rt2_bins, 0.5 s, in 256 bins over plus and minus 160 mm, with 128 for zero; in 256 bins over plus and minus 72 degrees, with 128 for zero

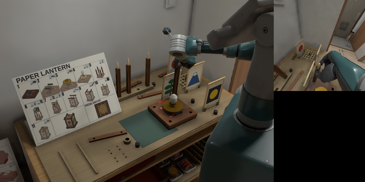R 455 -560 233, 41 -17 -90, -43 -90 -2, 4, tips 15 34 124, 15 62 125, 7 45 63, -10 42 56, -22 42 51. Base. Camera 28 486 881, 43 -69 -58, -85 -53 0

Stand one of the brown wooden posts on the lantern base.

0 127 128 125 126 129 125 255 128 128 128 128 128 128 128 128 128 128 128 128 128 128 128 128 128 128
